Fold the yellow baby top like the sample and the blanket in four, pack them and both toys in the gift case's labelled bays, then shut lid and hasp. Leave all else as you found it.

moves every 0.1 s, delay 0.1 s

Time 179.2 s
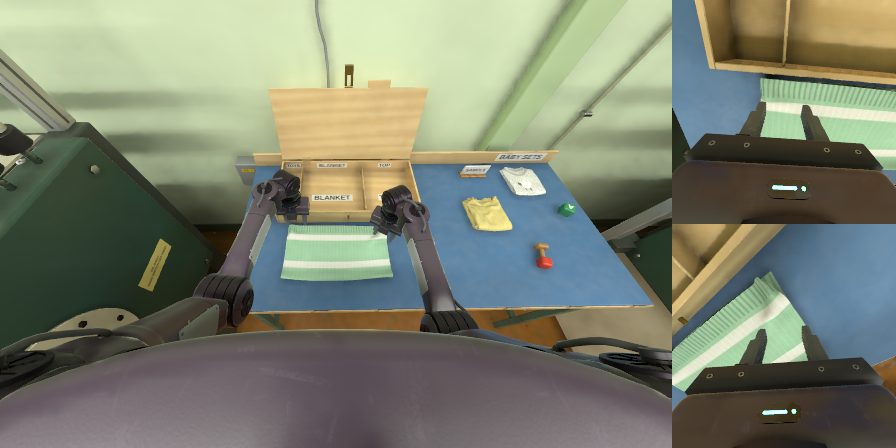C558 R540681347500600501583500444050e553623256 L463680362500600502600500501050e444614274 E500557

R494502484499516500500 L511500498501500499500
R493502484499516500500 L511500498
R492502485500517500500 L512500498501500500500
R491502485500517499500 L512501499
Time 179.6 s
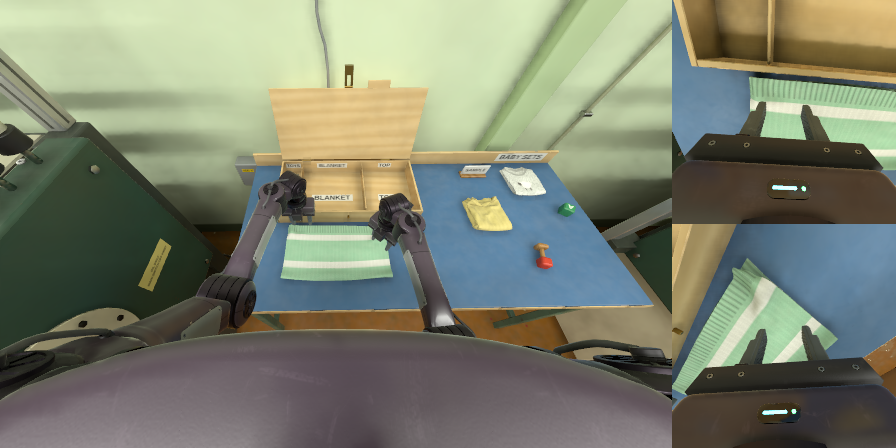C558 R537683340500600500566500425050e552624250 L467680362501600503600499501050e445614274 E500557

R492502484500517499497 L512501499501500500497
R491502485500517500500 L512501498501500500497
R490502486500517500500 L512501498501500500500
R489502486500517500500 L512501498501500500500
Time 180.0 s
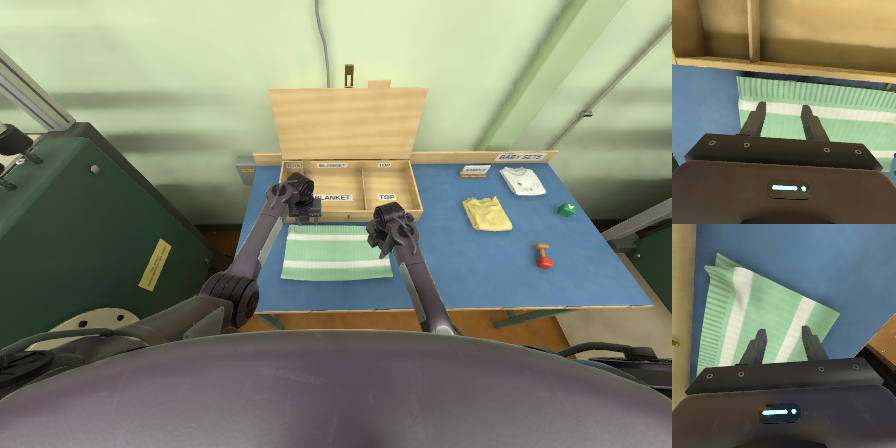C558 R533684334500600500544500410050e553625245 L473681362500600505600500501050e447614275 E500557

R489501487500517500500 L512502499501500500500
R489502487500516500500 L511502499
R489502488500516500500 L512501499501500500500
R488502489500517500500 L512501499
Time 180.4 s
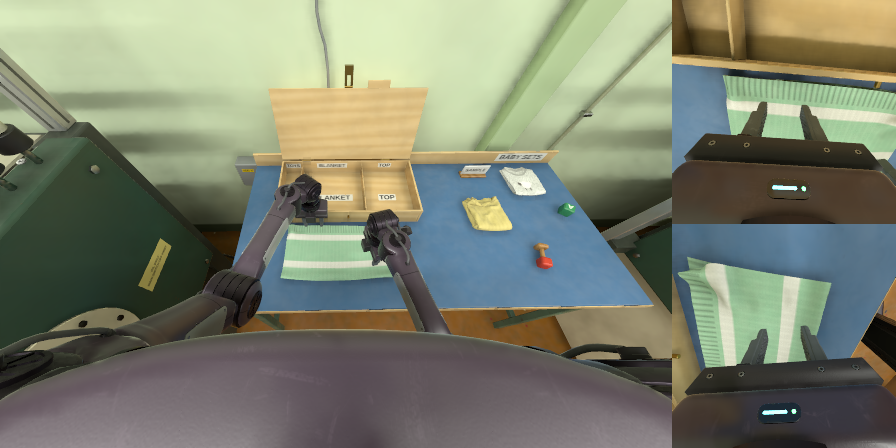C558 R529685329500600500519500402047e553626241 L478682362500600506600500501047e448613276 E500557

R487501490500517500500 L511502499501500500500
R487501490500517500500 L510502499
R487502491500517500500 L510503499501500500500
R487502491500516500500 L510503499
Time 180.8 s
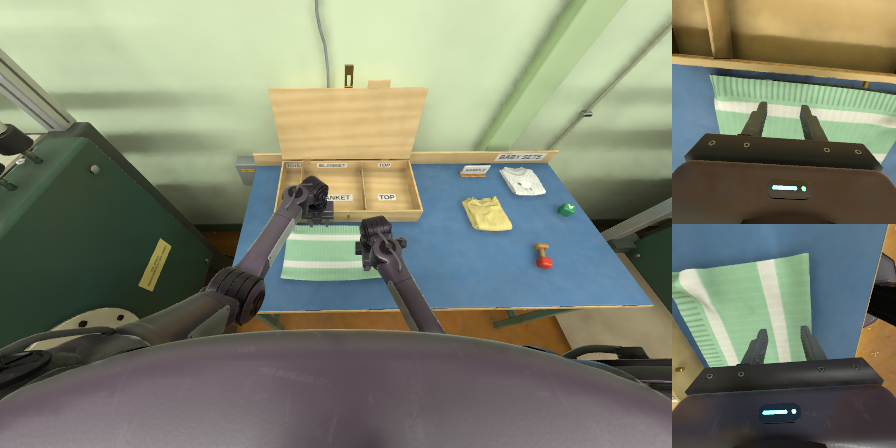C558 R523686325500600500493500400047e553626239 L483684362500600507600500501047e450612277 E500557

R487502492500516500500 L509503499501500500500
R488502493500517500500 L510502500
R488501494500517500500 L509502500501500499500
R487501494500517500500 L508503499501500500500
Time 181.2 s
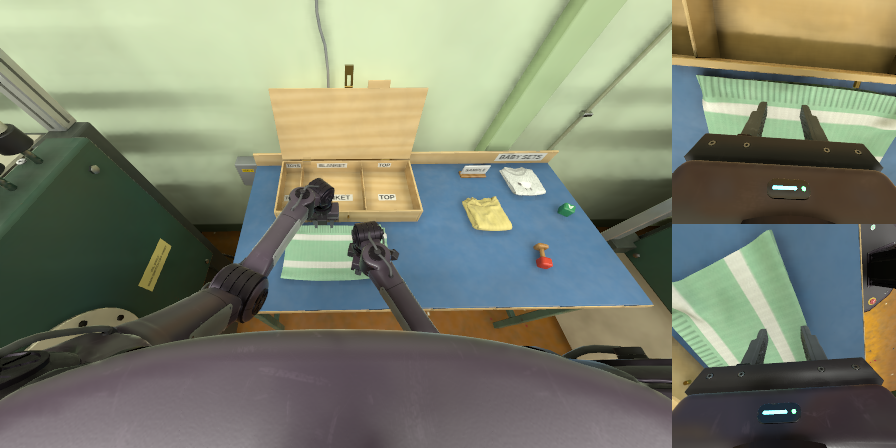C558 R518687322500600500467500405047e553626239 L488685363500600508600500501047e452611278 E500557

R487502494500517500500 L508503499501500500500
R488502495500516500500e491499506 L508502500
R489502496500515500500 L507503500501500500500
R493501497500510500500
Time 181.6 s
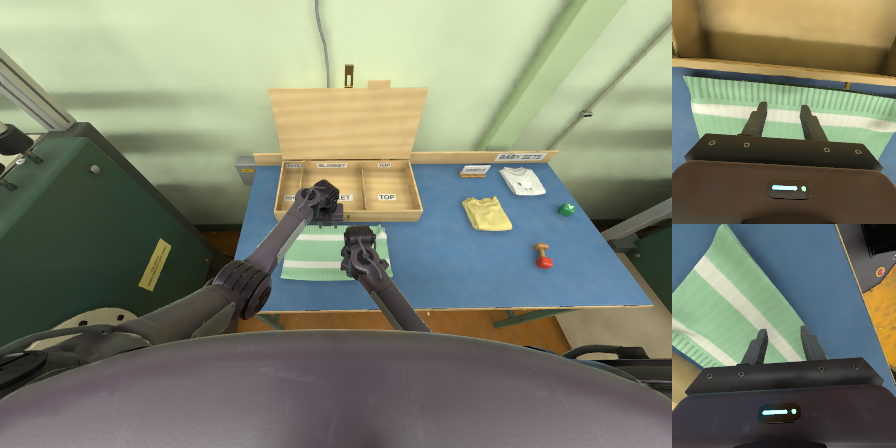C558 R512688320500600499445500417047e550626240 L491687363500600509600500501047e453610279 E500557

Re502501499
hold
R501499499 L500499498
Re503500499
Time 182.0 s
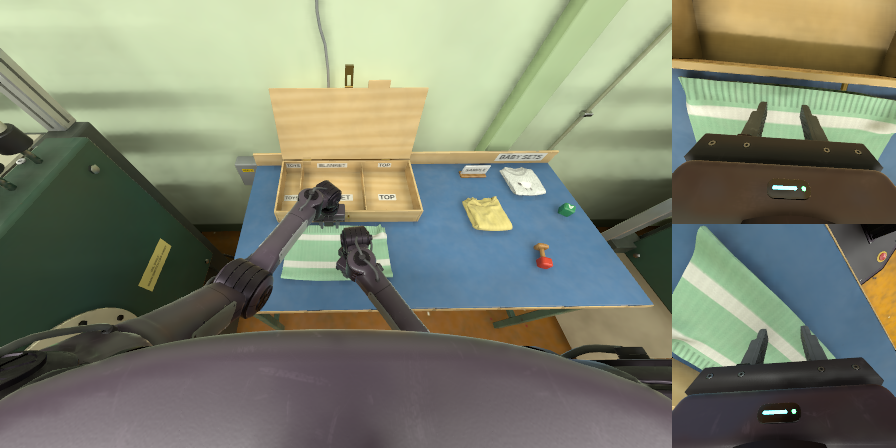C558 R511688319500600499440500420047e551626240 L492687363500600510600500501047e453610279 E500557

hold
R500500498500502500500 L501499499
R495500498500508500500 L503500499501500500500
R491501497500514500500 L505502499
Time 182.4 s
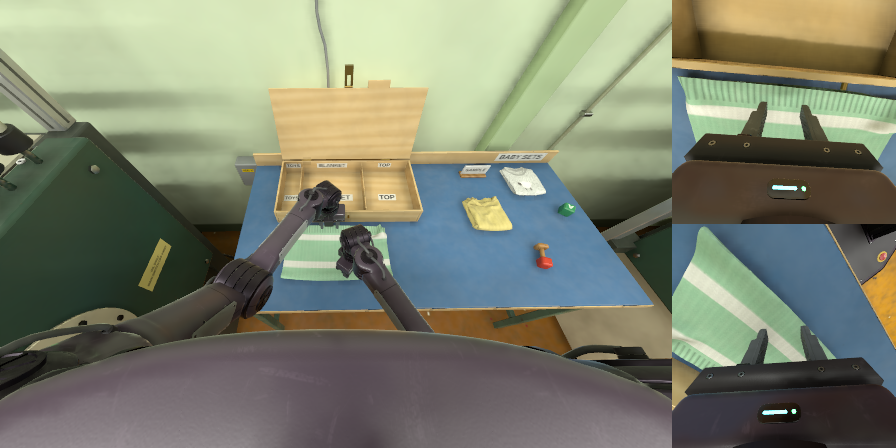C558 R511688319500600499437500422047e552626239 L492687363500600510600500501047e454610279 E500557

R489502497501516500500 L505504500501500500500
R490502498501517500500 L506503500
R491502498500517500500 L505503500
R491501498500517500500 L505502500501500500500
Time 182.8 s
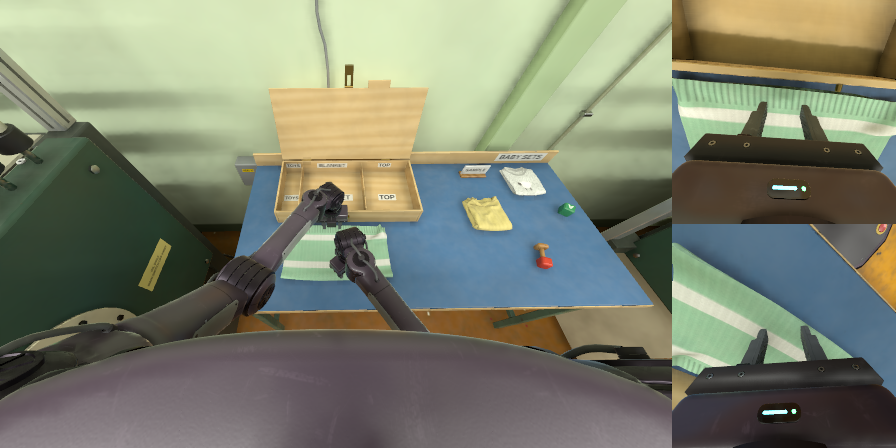C558 R506689319500600500420500440047e550626240 L495689363500599511600500501047e456608281 E500557

R491502498500517500500 L504502500
R492502498500517500500 L504502499501500500500
R493502498500517500500 L504502500
R494502499500517500500e496499503 L503502500501500500500
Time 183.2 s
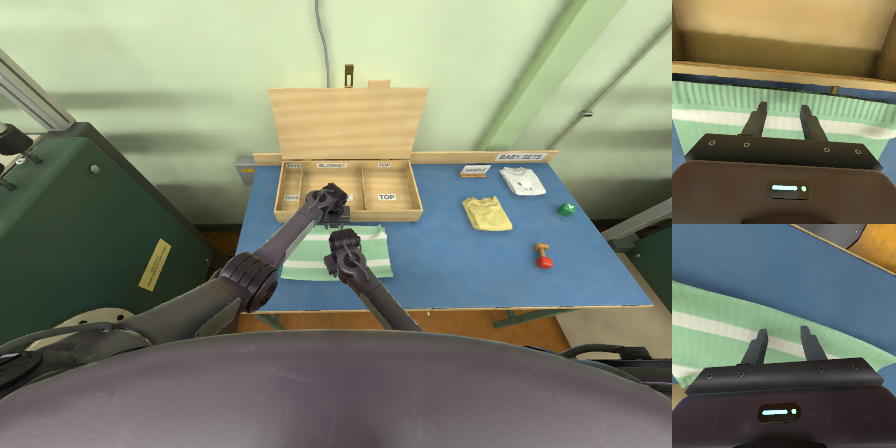C558 R503690318500600499407500463047e548625242 L497691364500599512600500501047e457607282 E500557

R494501500500516500500 L503502500
R495501500500516500500 L503502499501500500500
R494501499501517500500 L502501499
R495501499501515500500 L501501499501500500500
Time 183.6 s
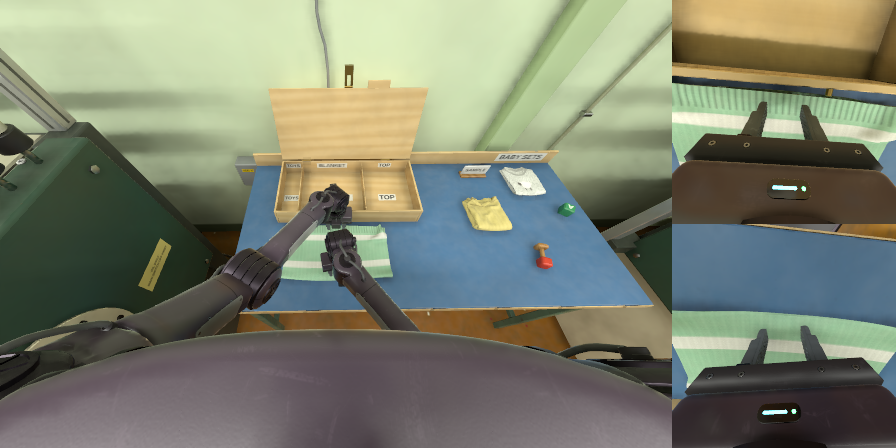C558 R500692318500600499401500488047e546625242 L498692365500599513600500501047e458606283 E500557

R497500499500509500500
hold
L500499498
hold
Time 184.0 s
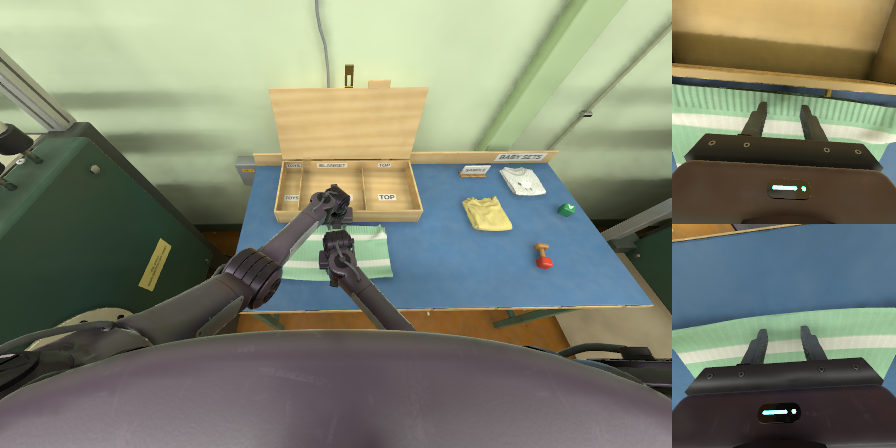C558 R499692318500600500400500499047e545625243 L499693365500599514600500501047e458606283 E500557

hold
hold
R501500499
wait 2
R500500499 L500499499
R500502499 L500501499
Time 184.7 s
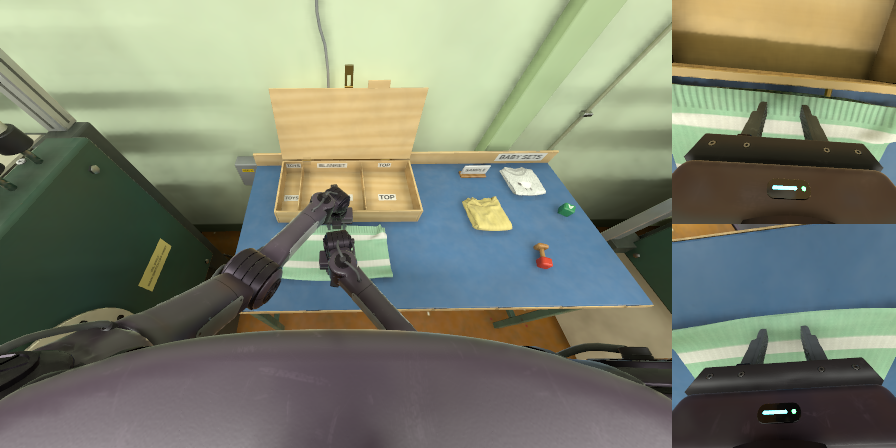C558 R499692318500600500400500499047e545625243 L498693365500599514600500501047e458606283 E500557

R499504499 L500503499
R499505499 L500504499
R499505499501500501500 L500503499
hold
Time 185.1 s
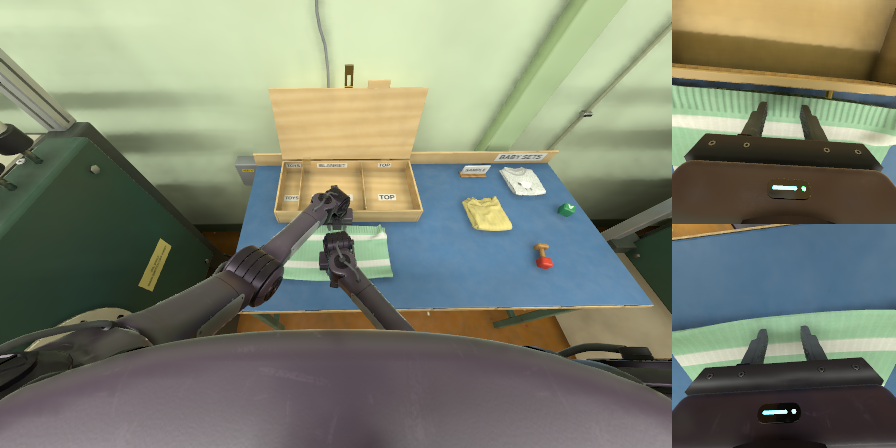C558 R499694318500600500400500499047e544625242 L499695365500599514600500501047e460604284 E500557

L499500498
R500499499
hold
L500499498500501499497
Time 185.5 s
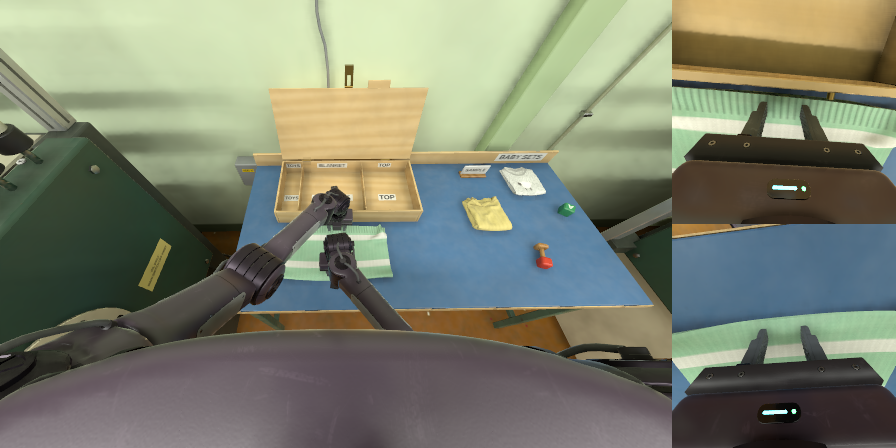C558 R499695318499600500400499499047e544625242 L499695365500599514600500501047e460604284 E500557

R501502499 L500501498
R501506499500500499500 L499504498
R500507499500500499497 L500505498
R500505499500500500496 L500505498
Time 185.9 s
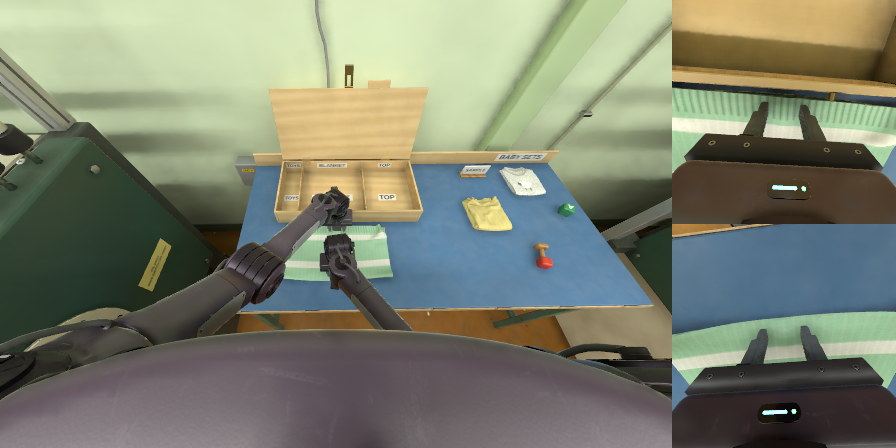C558 R499696318500600500400500499047e544625243 L499696365501599514600499500044e461603285 E500557

R500503499500500500509
R500502499
L499503498500500500500
R501502499 L499502498
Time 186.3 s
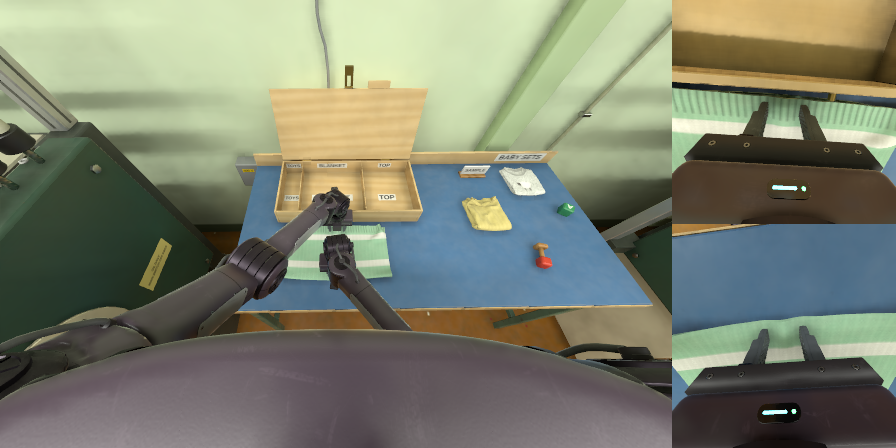C558 R499697319500600501400500499046e544625243 L499697366501599514600499500044e461602287 E500557

hold
hold
hold
R501502499499500500495 L499502498500500500496
hold
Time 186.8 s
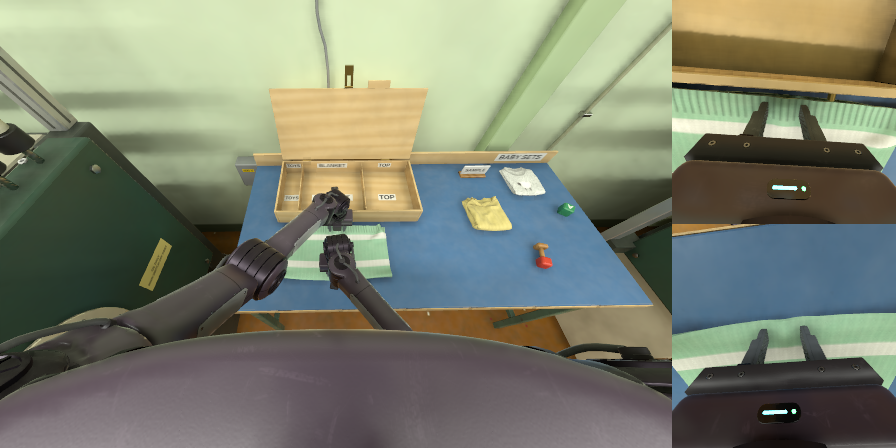C558 R499697319500600500400500499046e543625243 L499696366500599514600500500044e461602287 E500557

R501502499500500499500
hold
R501502499500500500497
hold
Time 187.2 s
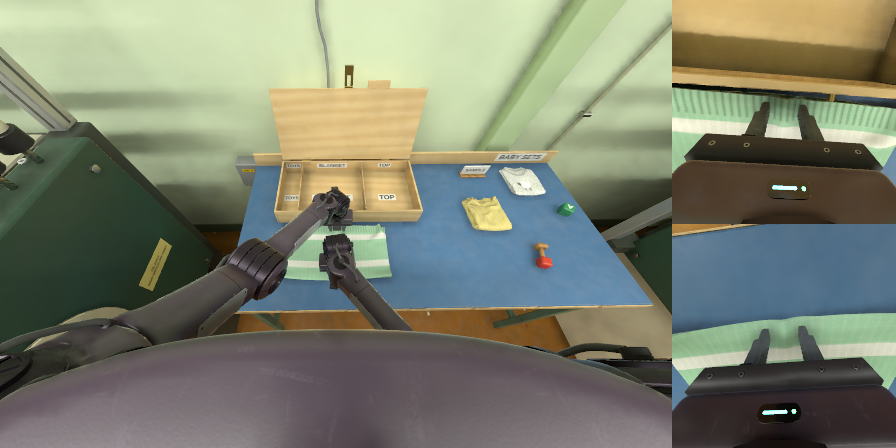C558 R499697319500600500400500499038e543625243 L499696366500599514600500500041e461602286 E500557

R501502498500500500496 L499502497500500500494
hold
R501503498500500499494 L499502497500500500494
hold
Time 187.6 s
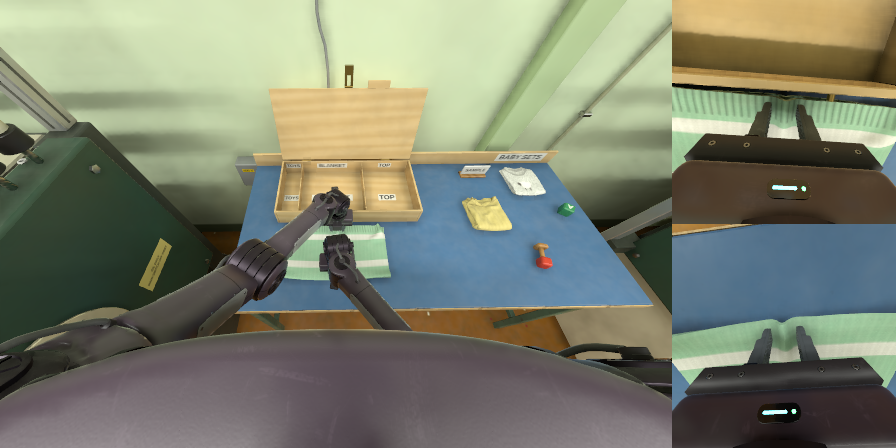C558 R499697319500600501400500499029e544625243 L499696366500599514600500500030e461602286 E500557

R501502498499500500500 L498502497500500500497
L498503497
R501503498500500500494 L499503497500500500496
hold
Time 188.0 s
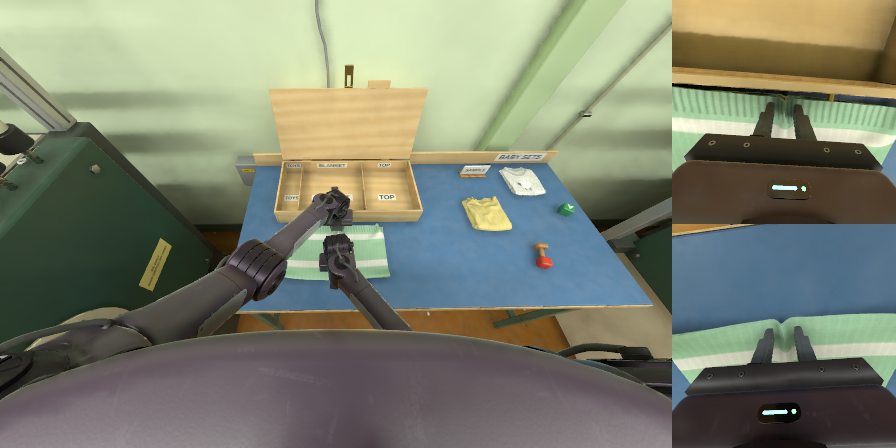C558 R499697319500600501400500499024e543625243 L499696366500599514600500500024e461602286 E500557

R501502498499500499494 L499503497500500500494
hold
R501503498500500500493 L499502497500499500493
hold
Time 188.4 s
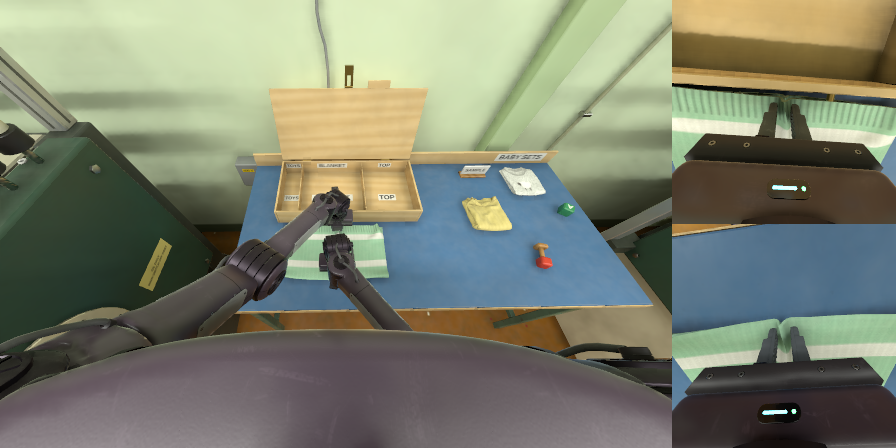C558 R499697319500600501400500500013e544625243 L499696366500599514600500500014e461602286 E500557

R501503498499500500495 L498502497500500500494
hold
R501503498500500499495 L499503498500500500494
R501502498500500499495 L499503498500500500494
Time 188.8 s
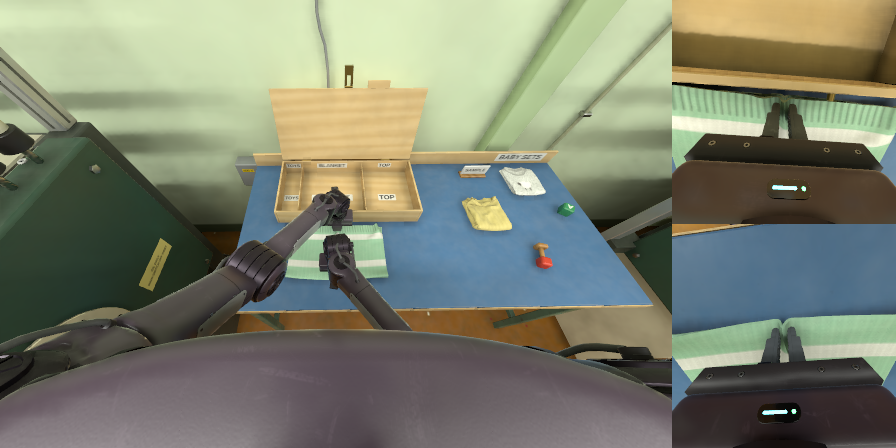C558 R499697319500600501400500500009e544625243 L499696366500599515600500500010e461602286 E500557

L499502498500500500495
R501503498 L499502498500500500495
L499503497500500499495
hold
L499502498
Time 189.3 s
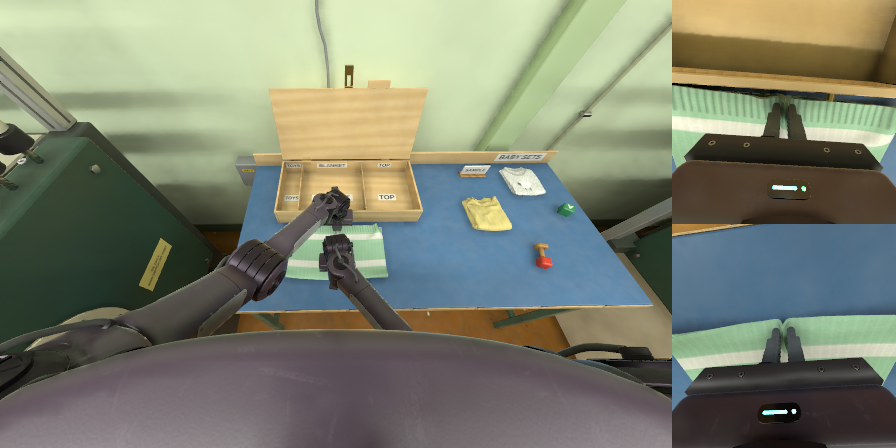C558 R499697319501600501400501500009e544625243 L499696366501599515600500500009e461603286 E500557

hold
hold
R501491497502499500500 L499491496501499500500
R501480495504499500500 L499480495502499500500
R501473494505500500500 L499474494503500500500
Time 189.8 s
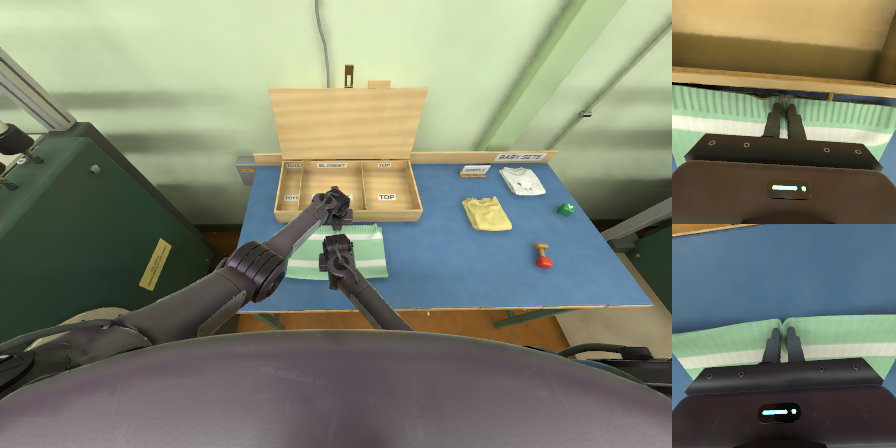C558 R499694318500600503400501499009e547625241 L499693365500599515600500500009e457607281 E500557

R500472495505500500500 L499471494503500500500
R500473495505500500500 L499471495502499500500
R500473496506500500500 L499472496502499500500
R500473497506500500500 L500473496503500500500
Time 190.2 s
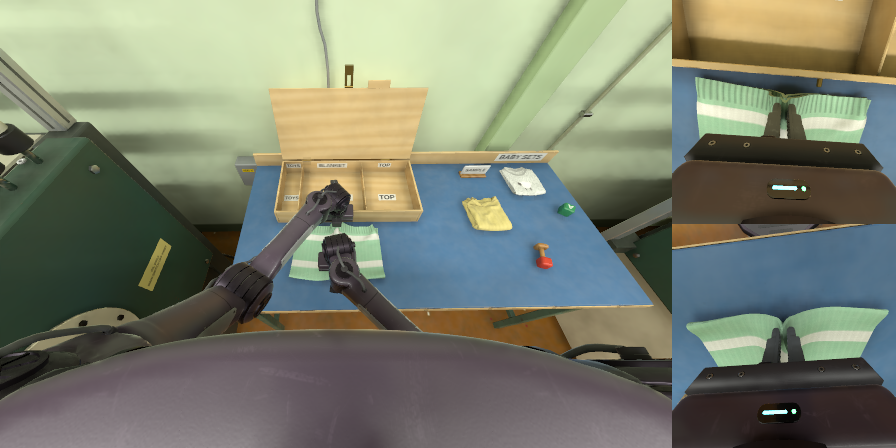C558 R499682316500599511400500499009e556626241 L499681363500598519600499501008e452612276 E500557

R500473496505500500500 L499474496
R500472496505499500500 L499473496502500501500
R500473496505499500500 L500473496503499501500
R500473496505500501500 L500473495503499500500
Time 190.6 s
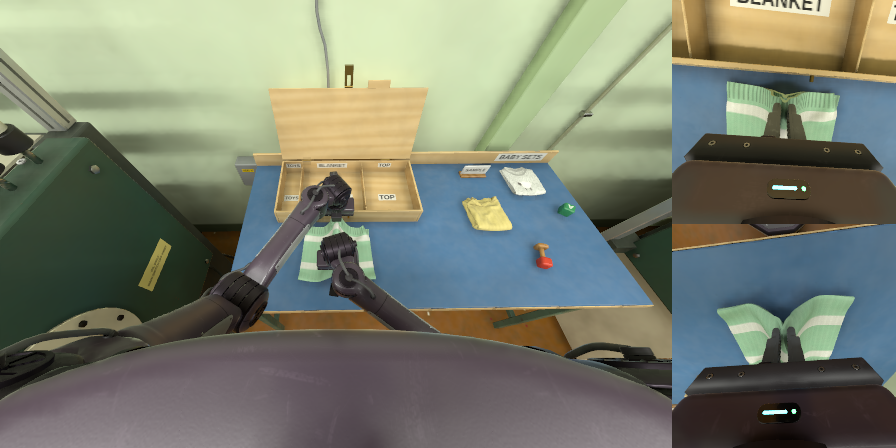C558 R499670315500598519400500499009e565625246 L498670362500597523600500501008e450615273 E500557

R500474496506499500500 L499474496503499500500
R502479498505497499500 L496479498503497499500
R505484501504494499500 L494484501504494498500
R506486503504492498500 L492487502504492497500
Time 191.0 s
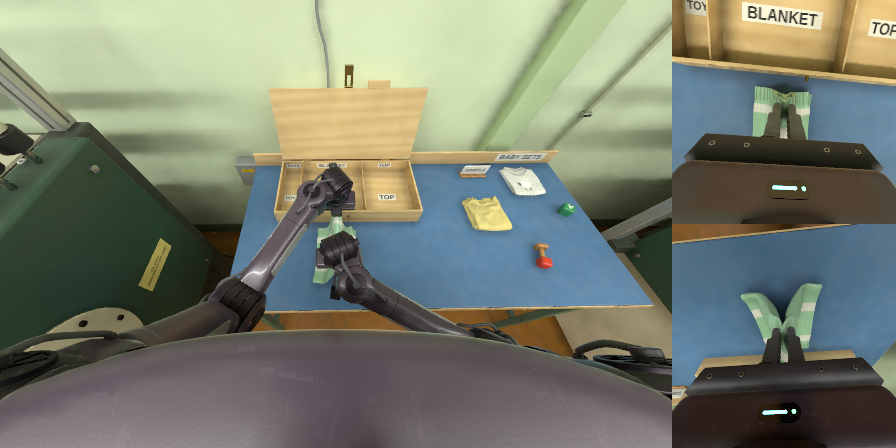C558 R500660314500596527400501496009e572623250 L497660361500596528600499504008e449616271 E500557

R506487503505491498500 L492487502505491497500
R507487504505490497500 L491487502505490496500
R507487504505489497500 L490486502505489496500
R508487505505489496500 L489486502504489495500
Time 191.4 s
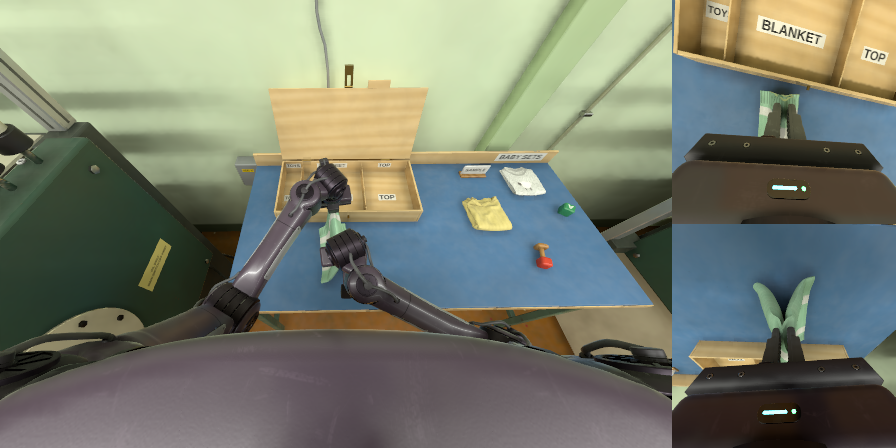C558 R503654316499594534402505482009e577621251 L494654362501594534598493518008e445618268 E500557

R508487506505488496500 L489487501504488494500
R508486508505487496500 L488487501505487494500
R509487508505487495500 L488487501505487494500
R509487509505487494500 L487487500504486493500
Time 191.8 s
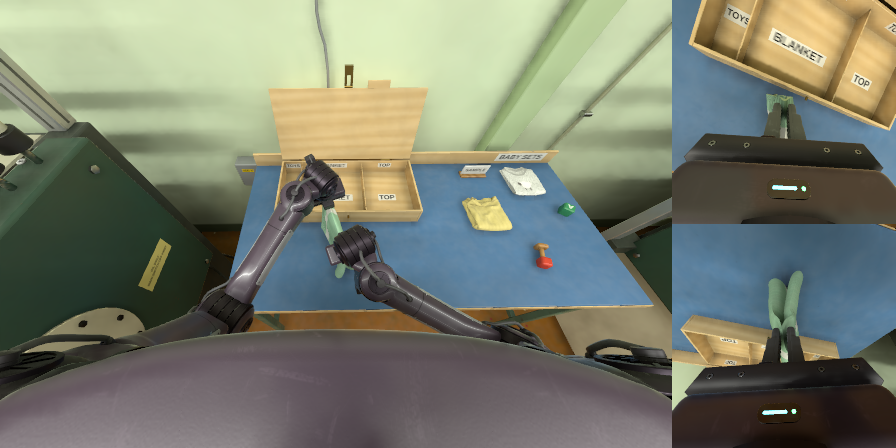C558 R507648320497591540407513465009e580620250 L489648363502591541592483534008e442619265 E500557

R509486510505487494500 L487487499504486493500
R509486511505486494500 L487487499505486492500
R510487512505486493500 L487487498505485492500
R509487513506486493500 L488486497504485491500
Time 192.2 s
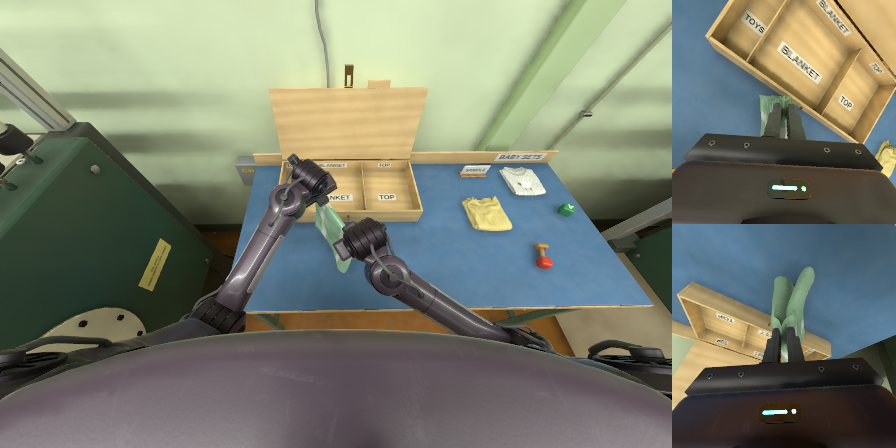C558 R511643325496589546418524448009e582620249 L483643363503588547581470551008e438621261 E500557

R508487513506486493500 L488487497504485491500
R508486514505486492500 L488487497504485491500
R507486515505487492500 L490487496504486491500
R506486515506487492500 L490486495504486490500
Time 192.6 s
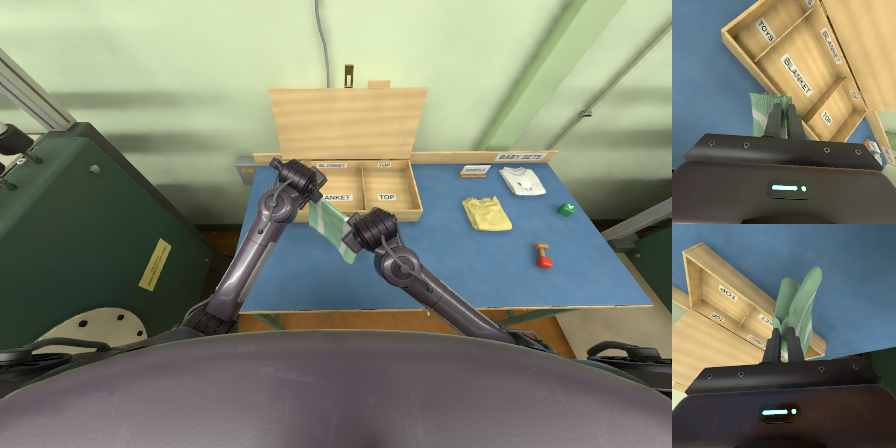C558 R515637332496585552434537435008e581620248 L478637362504585553562457565008e436622258 E500557

R506487515506487492500 L490487494504486490500
R505486516504487492500 L492487494502487491500
R504487515502487492500 L493487494500487491500
R503487515501488492500 L493486494499487491500
